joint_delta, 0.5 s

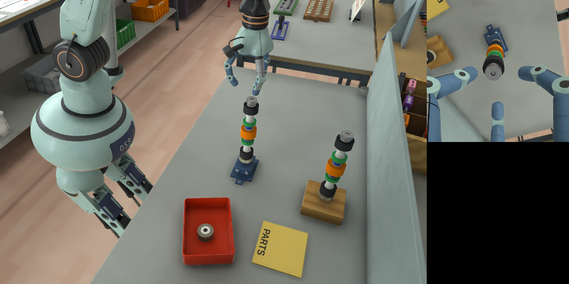R joints -2 11 92 0 68 -124, 468 17 311, 1 0 -100, -59 81 0, 59, tips 0 -38 146, 33 19 147, -33 19 147. Torso joints 267. Base. Camera 621 -718 745, -25 72 -65, 94 33 1

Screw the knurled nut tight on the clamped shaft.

R496388557500557504501t500500500i500500499m500500500
